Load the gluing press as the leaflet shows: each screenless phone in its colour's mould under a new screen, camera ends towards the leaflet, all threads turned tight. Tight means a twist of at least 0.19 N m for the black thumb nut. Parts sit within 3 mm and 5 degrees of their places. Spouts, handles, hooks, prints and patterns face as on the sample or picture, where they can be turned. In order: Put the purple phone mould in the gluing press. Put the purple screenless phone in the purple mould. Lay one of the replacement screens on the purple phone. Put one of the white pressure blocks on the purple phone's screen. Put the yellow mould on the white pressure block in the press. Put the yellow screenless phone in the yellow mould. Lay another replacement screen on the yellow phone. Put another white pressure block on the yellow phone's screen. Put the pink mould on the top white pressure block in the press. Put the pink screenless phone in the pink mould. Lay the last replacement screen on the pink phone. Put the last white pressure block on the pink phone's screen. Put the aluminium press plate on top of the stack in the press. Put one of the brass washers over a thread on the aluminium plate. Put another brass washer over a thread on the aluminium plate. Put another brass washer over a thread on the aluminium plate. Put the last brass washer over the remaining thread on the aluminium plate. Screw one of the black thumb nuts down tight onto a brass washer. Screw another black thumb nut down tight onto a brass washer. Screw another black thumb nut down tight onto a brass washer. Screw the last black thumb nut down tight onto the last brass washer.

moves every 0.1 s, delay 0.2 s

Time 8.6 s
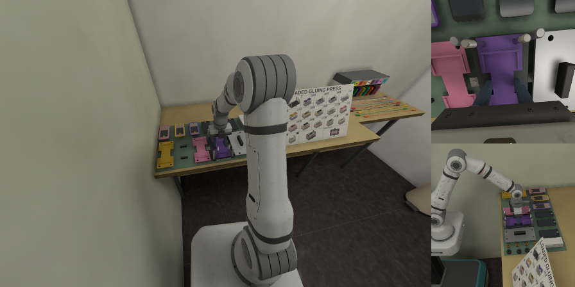C545 R505646391500600500598499519045e520529319

hold
hold
R500500500500500500510
R500500500500500500508
hold
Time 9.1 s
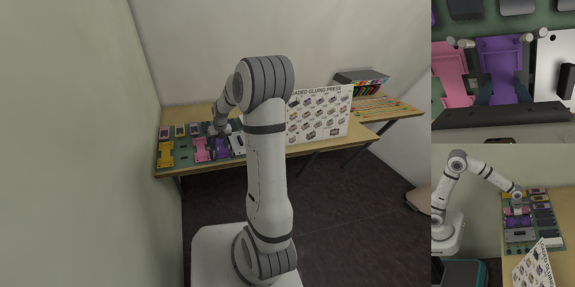C545 R505647391501600500598499519045e520529320

hold
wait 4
R500490500500500500517
R498479501
R493465506
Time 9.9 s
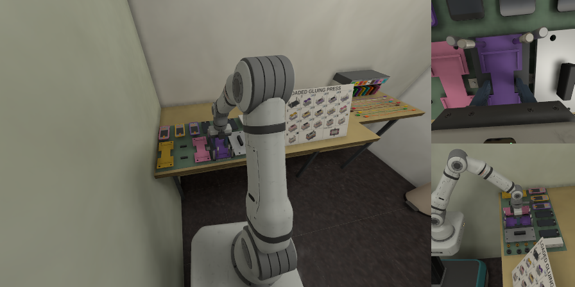C545 R505647391501600500598499519053e520529319

R487458511
R478459520
R470465528
R463477535
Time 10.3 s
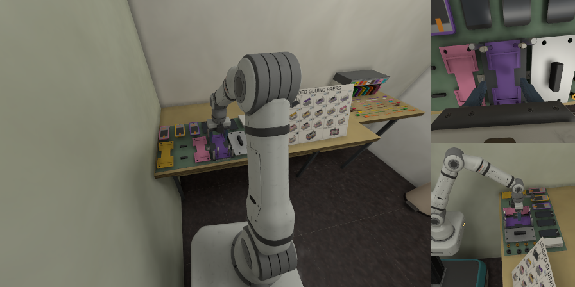C545 R502632394501600500598499519070e520527315

R460487538
R458496538
R458502539
R459510538
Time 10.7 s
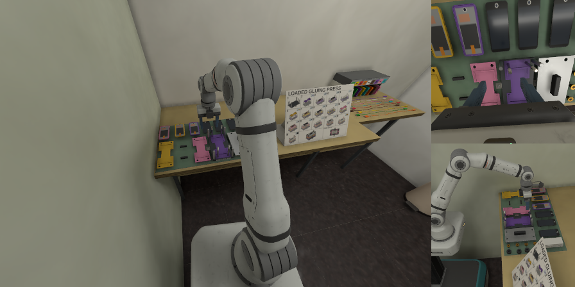C545 R487624408501600500598499519070e512535326

R461519536
R468530530
R476537523
R487535513
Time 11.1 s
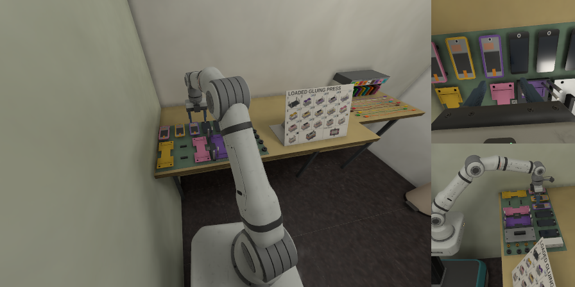C545 R471629423501600500598499519070e503551340

R494527506
R499514501
hold
hold
